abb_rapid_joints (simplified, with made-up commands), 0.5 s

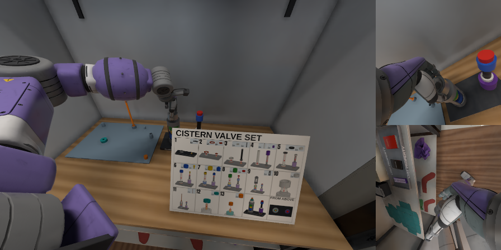R joints -22 30 -10 103 -100 42 -117, 140 -107 677, 11 99 -12, 17 -14 -97, 96, tips 15 -12 123, 21 106 124, 4 106 125, -13 107 122. L joints 141 71 -122 105 60 -69 76, 532 403 1011, -1 1 -100, -83 -56 0, 41, tips 15 -17 124, 24 -73 125, 5 -73 125, -10 -42 57. Torso joints 443. Base. Head 35 37. Camera 153 50 1340, 65 45 -61, 57 -82 0
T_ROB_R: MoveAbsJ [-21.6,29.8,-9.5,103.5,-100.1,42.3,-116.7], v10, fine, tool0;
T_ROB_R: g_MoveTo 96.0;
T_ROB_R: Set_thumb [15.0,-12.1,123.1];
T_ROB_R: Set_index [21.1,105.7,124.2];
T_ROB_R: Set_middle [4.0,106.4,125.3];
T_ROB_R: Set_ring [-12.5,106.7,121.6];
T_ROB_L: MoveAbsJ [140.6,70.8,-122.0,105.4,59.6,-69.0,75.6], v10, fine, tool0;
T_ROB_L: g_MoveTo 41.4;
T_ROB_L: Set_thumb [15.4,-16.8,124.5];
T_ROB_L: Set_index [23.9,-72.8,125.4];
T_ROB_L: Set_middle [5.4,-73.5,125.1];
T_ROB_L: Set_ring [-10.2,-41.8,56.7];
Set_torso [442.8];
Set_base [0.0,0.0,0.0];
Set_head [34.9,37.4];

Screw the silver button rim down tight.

T_ROB_R: MoveAbsJ [-21.6,29.8,-9.5,103.4,-100.2,42.3,-116.7], v10, fine, tool0;
T_ROB_R: Set_thumb [14.9,-12.0,123.1];
T_ROB_R: Set_index [21.1,105.6,124.3];
T_ROB_R: Set_middle [3.9,106.3,125.3];
T_ROB_R: Set_ring [-12.6,106.7,121.6];
T_ROB_L: MoveAbsJ [138.3,77.7,-118.8,93.6,96.8,-46.9,-4.8], v100, fine, tool0;
T_ROB_L: g_MoveTo 26.7;
T_ROB_L: Set_thumb [16.8,-46.1,117.3];
T_ROB_L: Set_index [22.6,-57.8,121.4];
T_ROB_L: Set_middle [5.3,-59.6,120.8];
T_ROB_L: Set_ring [-10.2,-42.3,56.1];
Set_base [-0.1,0.0,0.0];
